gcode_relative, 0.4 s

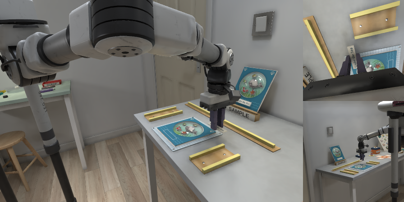R 781 37 56, 1 -1 -100, -93 -37 0, 17. Base. Camera 564 -495 357, 0 94 -34, 100 -3 -8

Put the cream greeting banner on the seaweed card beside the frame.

G91 G1 X-85.2 Y21.6 Z1.0 A0.2 B0.0 C0.0 S14.7
